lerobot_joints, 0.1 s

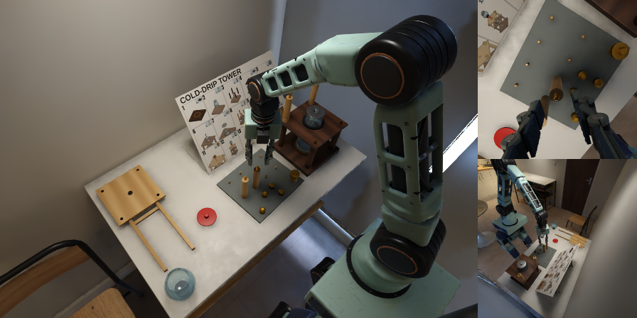R joints -8 21 -14 116 7 44 32, 456 -27 174, 1 0 -100, -66 -75 0, 40. Torso joints 400. Base. Camera 79 401 914, 45 -41 -80, -67 -75 1
{"j1.pos": -8.3, "j2.pos": 20.7, "j3.pos": -13.8, "j4.pos": 115.5, "j5.pos": 6.6, "j6.pos": 44.2, "j7.pos": 32.3, "grip.pos": 29, "t1.pos": 399.7, "forward.pos": 0.0, "left.pos": 0.0, "turn_left.pos": 0.0}

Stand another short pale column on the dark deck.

{"j1.pos": -8.1, "j2.pos": 21.8, "j3.pos": -13.6, "j4.pos": 115.8, "j5.pos": 7.0, "j6.pos": 42.9, "j7.pos": 32.0, "grip.pos": 29, "t1.pos": 399.7, "forward.pos": -0.1, "left.pos": 0.2, "turn_left.pos": 0.0}
